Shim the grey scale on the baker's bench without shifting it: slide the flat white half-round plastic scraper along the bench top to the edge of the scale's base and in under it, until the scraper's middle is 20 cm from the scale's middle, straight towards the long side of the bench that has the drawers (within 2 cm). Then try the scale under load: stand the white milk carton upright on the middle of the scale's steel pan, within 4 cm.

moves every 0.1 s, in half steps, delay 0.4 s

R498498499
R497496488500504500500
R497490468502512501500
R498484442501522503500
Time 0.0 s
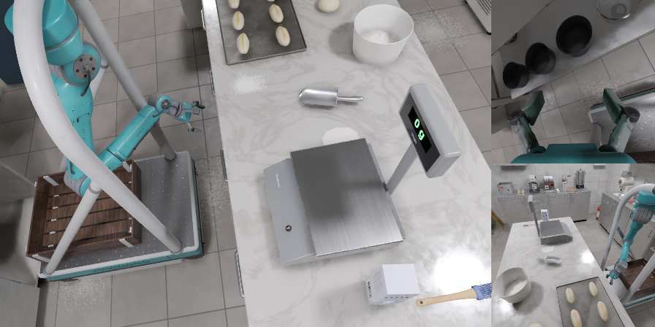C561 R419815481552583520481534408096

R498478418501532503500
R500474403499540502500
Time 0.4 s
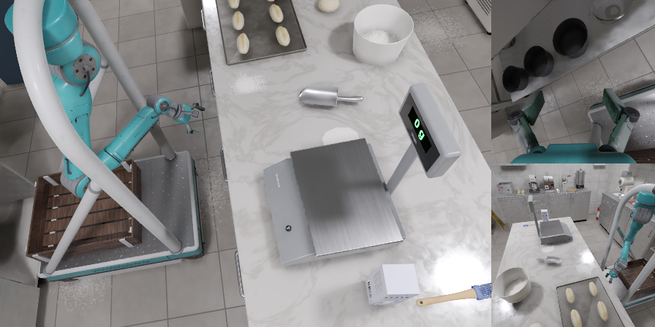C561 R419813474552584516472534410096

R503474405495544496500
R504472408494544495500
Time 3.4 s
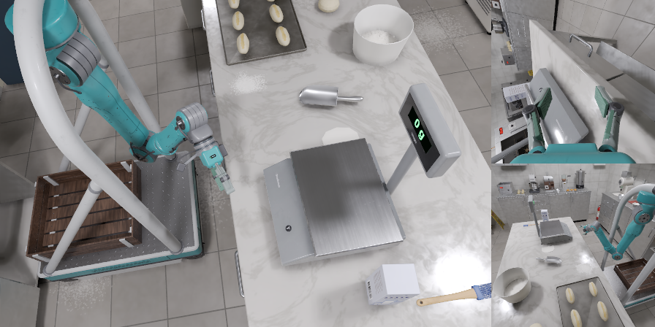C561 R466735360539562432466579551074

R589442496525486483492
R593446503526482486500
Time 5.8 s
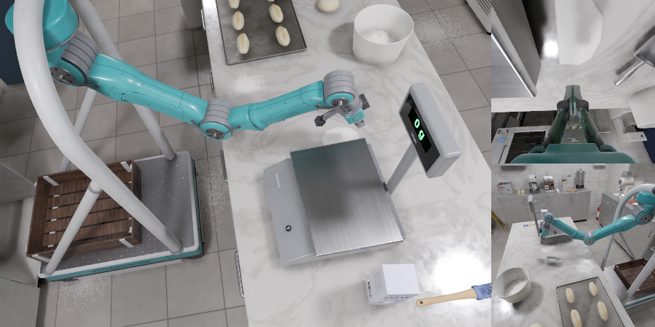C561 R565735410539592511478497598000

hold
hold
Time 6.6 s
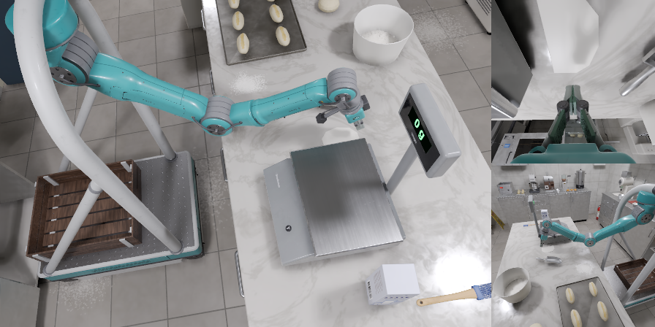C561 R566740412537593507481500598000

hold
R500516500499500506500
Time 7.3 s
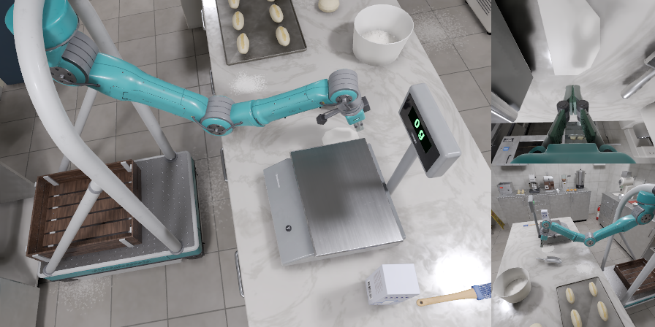C561 R566745412531595506481500598000

R481514498498500504500
R465518495499500508500
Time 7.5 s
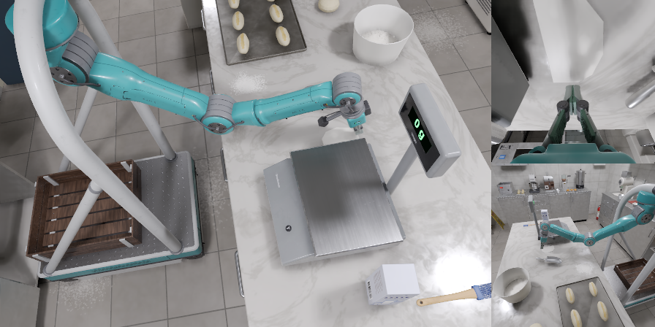C561 R566749412529596506481500598000

R452518494500500511500
R444520492499500513500
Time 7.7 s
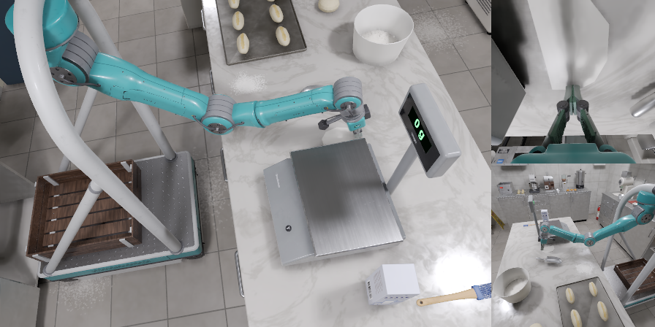C561 R567751412529595505481500598000

R440520493498500514500
R440518493498500514500
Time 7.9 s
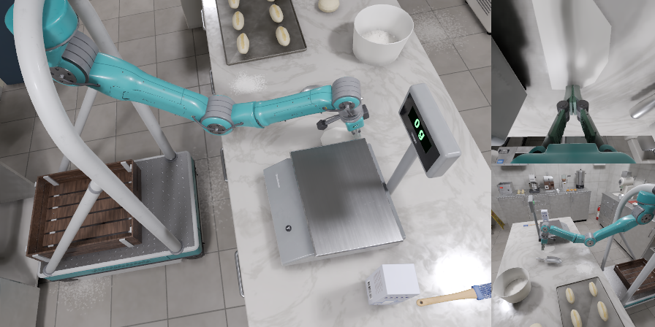C561 R563751411527596505481500598000

R448516494499500513500
R460512495498500510500
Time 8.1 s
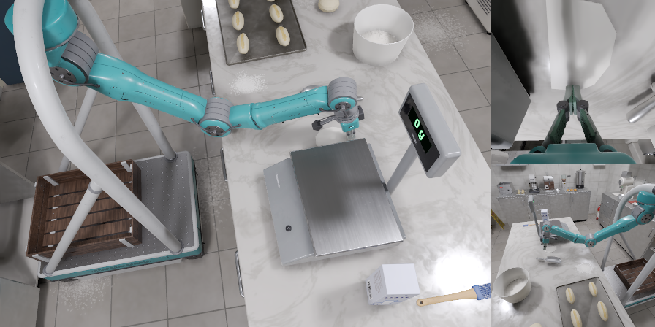C561 R556751410522597504481500598000

R475512497499500508500
hold
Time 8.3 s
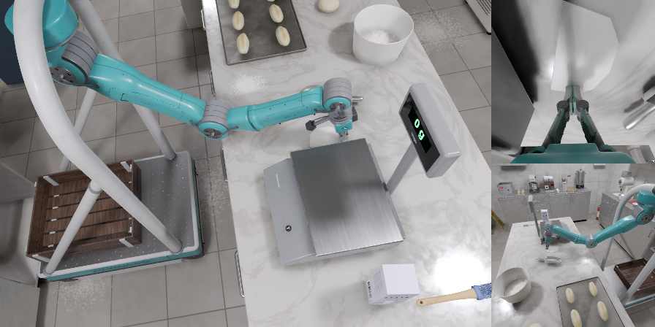C561 R552751409519598504481500598000

hold
R496492500501500498500
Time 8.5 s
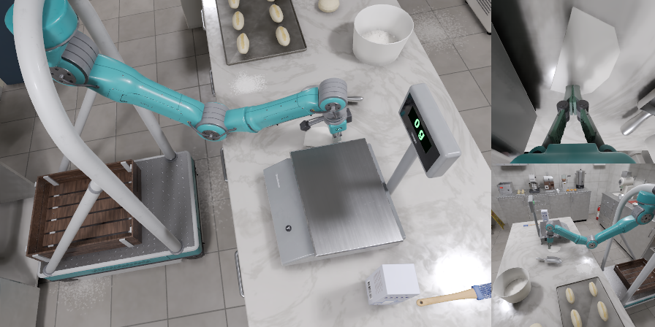C561 R548751409515599503482500598000

R498470499502502495500
R510444498509516484500
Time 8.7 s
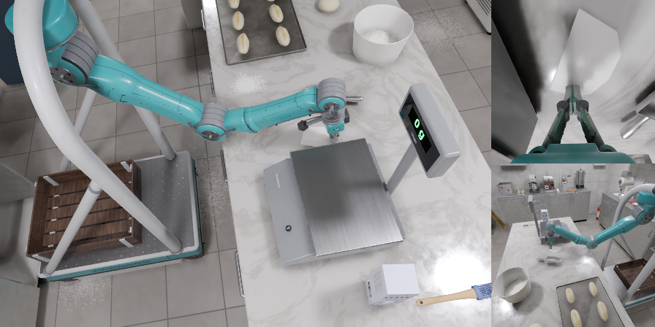C561 R547751409514599503482500598000

R523432497519530478500
R528440497528540477500
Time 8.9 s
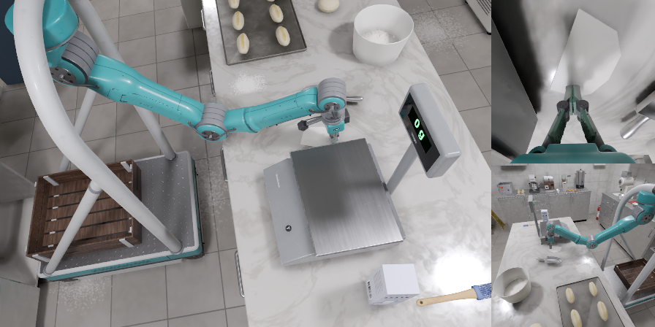C561 R547750409515599503482500598000

R525450498534546478500
R519458497541546483500
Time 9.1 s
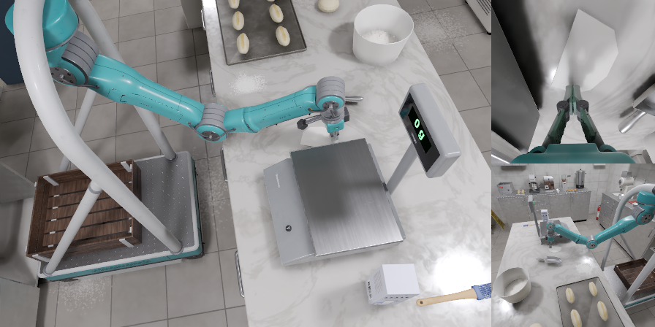C561 R548746408520598505487498599000

R509460495544546489500
R496462494547544499500
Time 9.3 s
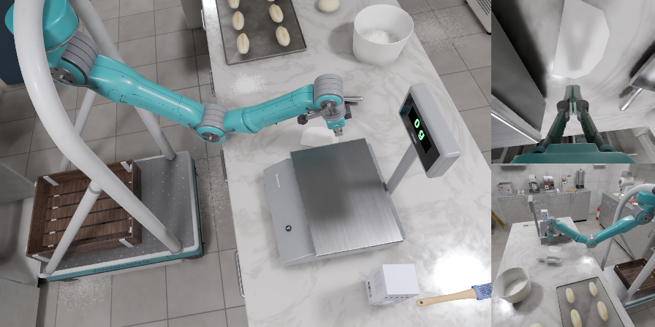C561 R551739408529595511501488599000

R484462493550540505500
R467464490552538512500
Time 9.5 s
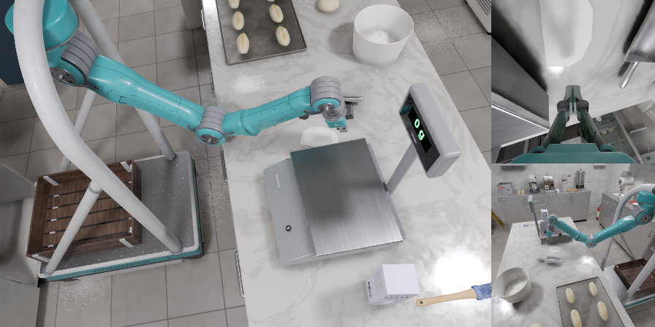C561 R554734408540589521521469593000

R454466486551536519500
R444470483547536521500
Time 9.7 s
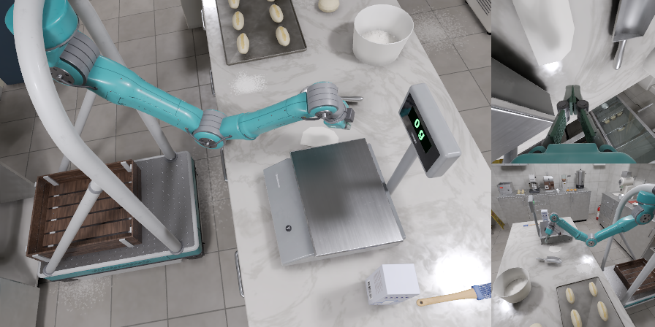C561 R554731407543586528533457584000

R438472483546540521500
R435478488543546517500
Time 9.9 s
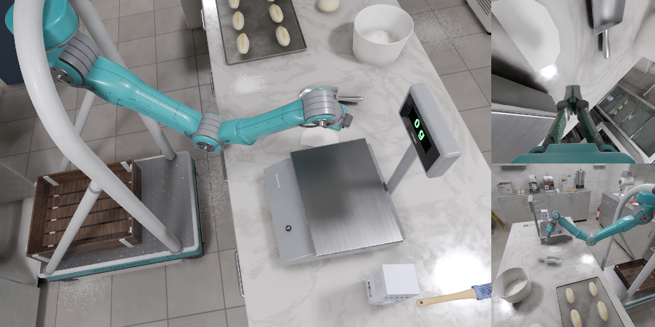C561 R551727406544582538546444568000

R438484492540550514500
R445490499537552510500
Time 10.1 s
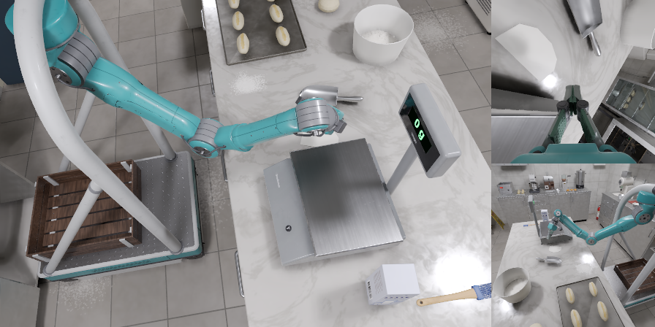C561 R545723404543577546559437550000

R453498507534554507500
R463506514532556506500
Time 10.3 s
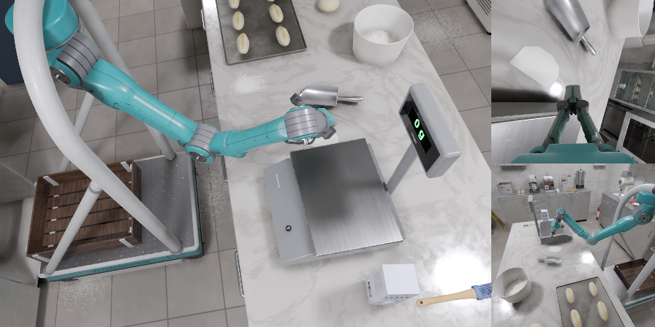C561 R538721403547572551571435528000

R471512515530556507500
R479520517530556507500
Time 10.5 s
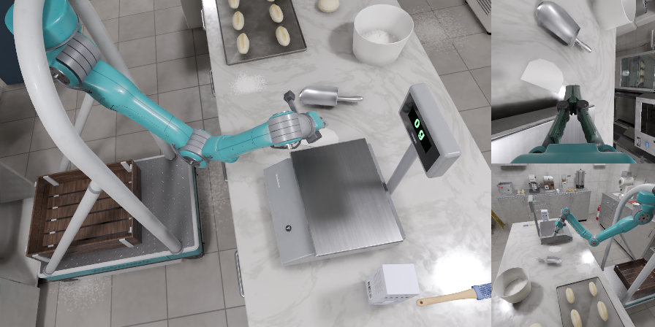C561 R532720402554567550576436504000

R487524518530556507500
R493530516532556508500
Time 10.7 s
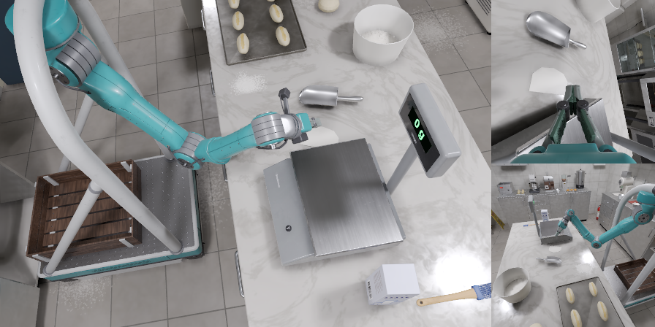C561 R528721404563563546576438479000

R496534514533556509500
R499538513536554508500
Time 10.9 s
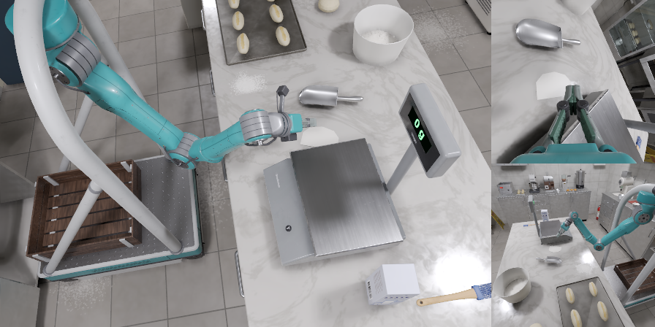C561 R526723405570560538571444457000

R501540512538550508500
R505540509542544510500
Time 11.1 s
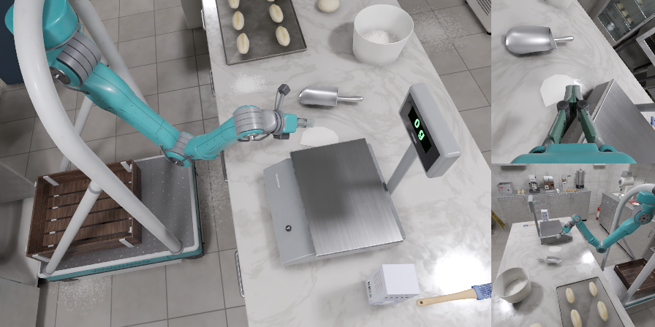C561 R525726407576558529561453436000

R508538506542538510500
R507530503533528509500
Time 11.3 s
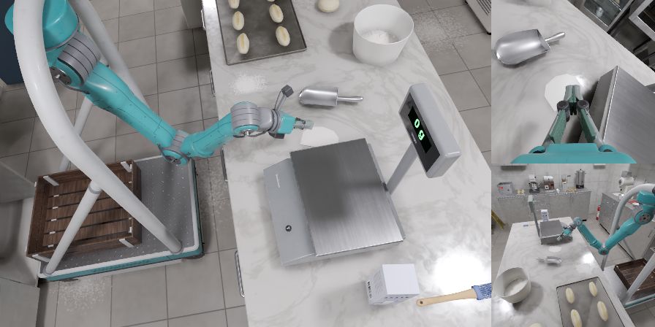C561 R525731408579557521547465419000

R505520502525516507500
R504508500514506504500
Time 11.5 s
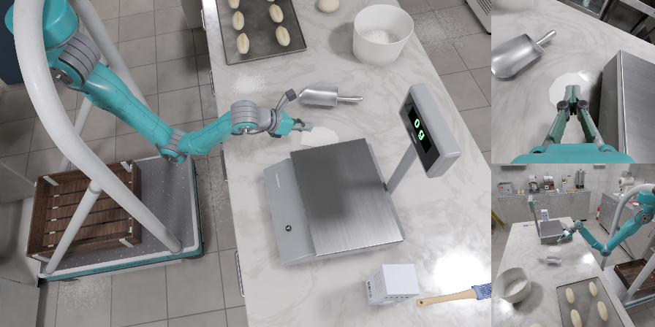C561 R526735409580558516533480408000

hold
R497496501500500500500
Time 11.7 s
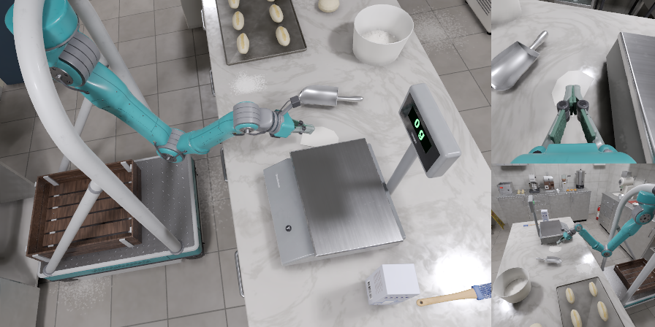C561 R527739410580558515523494403000

hold
R497500501
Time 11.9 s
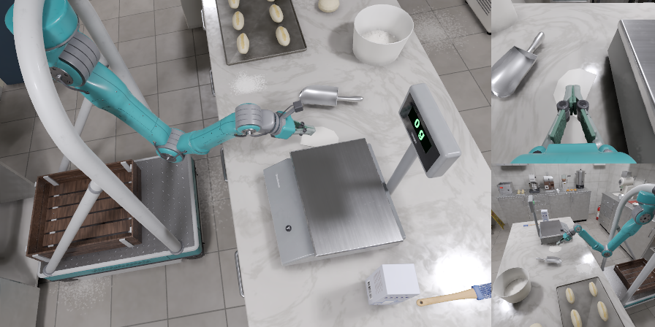C561 R527741410579559516520500402000

R498512499499502497500
R499524497501502494500
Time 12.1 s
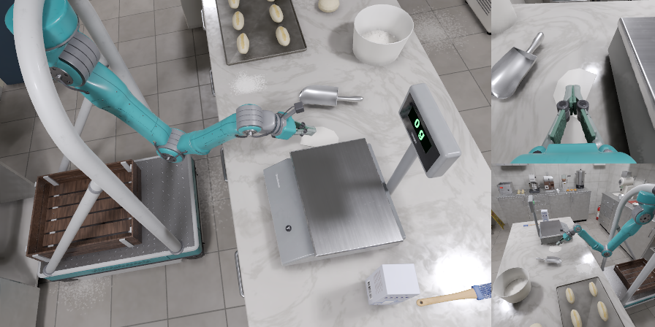C561 R527741410579559517520500402000

R498532499502502495500
R498534499502502496500
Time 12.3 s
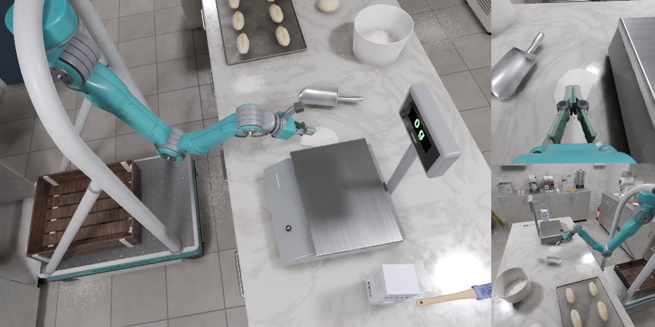C561 R527741410579559516520500402000

R498528499
R498522499
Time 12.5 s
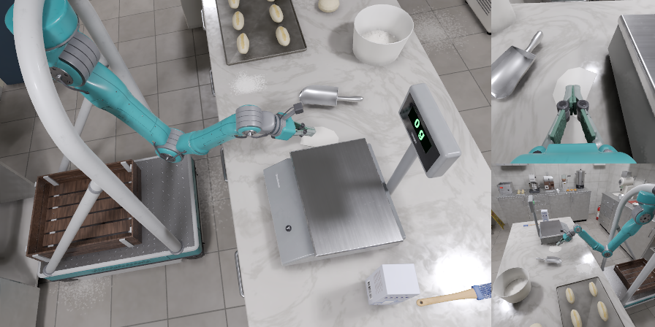C561 R528744410580557516519500402000

R498518499
R496516500
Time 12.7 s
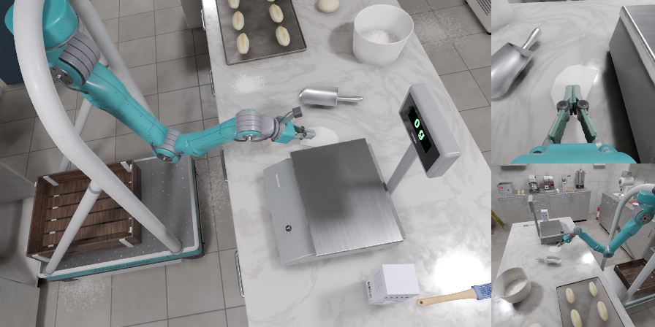C561 R528748410581556516519500402000

R481518498499500502500
R465520495499500506500
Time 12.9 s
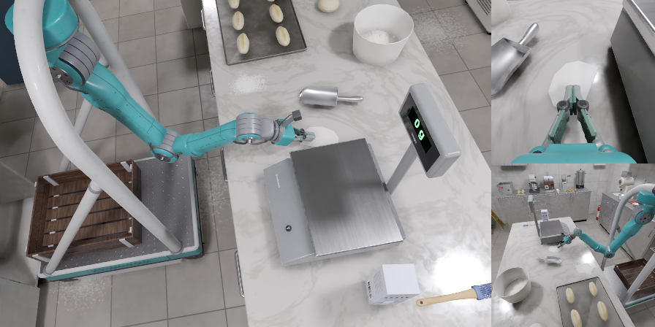C561 R528751409581556516519500402000

R448522494499500508500
R438522492499500508500
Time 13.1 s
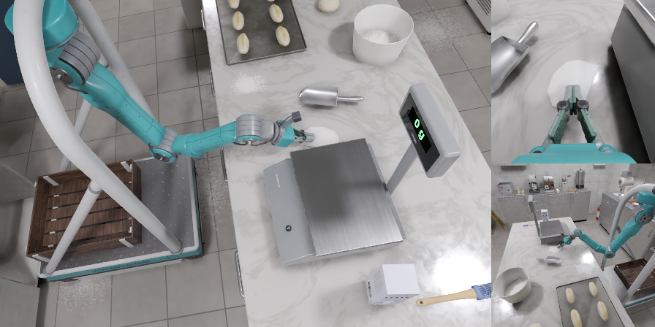C561 R528751409582555516519500402000

R432522489500500511500
R431522488499500513500
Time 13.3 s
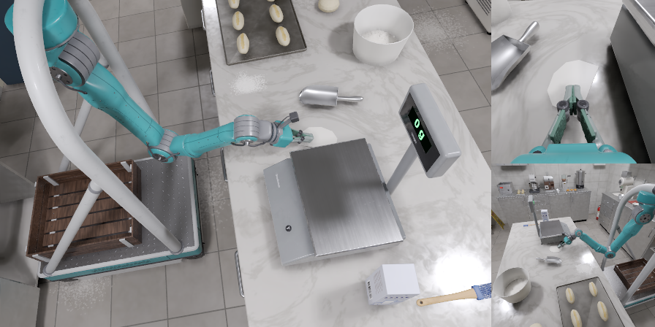C561 R524751409582555515519500402000

R426522489498500514500
R426522489500500515500
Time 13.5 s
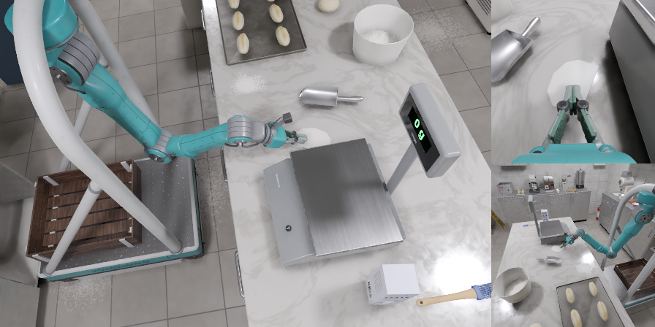C561 R518751408582555515519499402000

R427522487500500515500
R428520485498500514500
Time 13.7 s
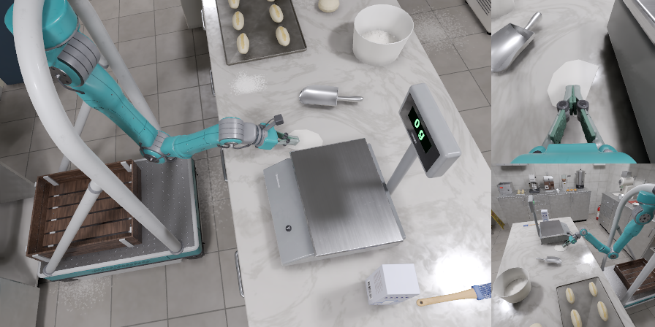C561 R511751407581557515519499402000

R428520485498500514500
R428520485498500514500
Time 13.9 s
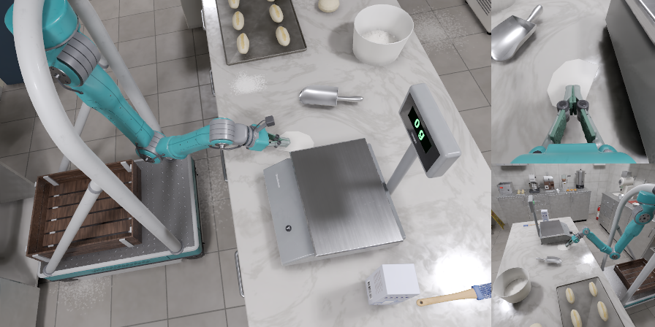C561 R502751405579559515518500402000

R428520480498500514500
R429520477499500513500
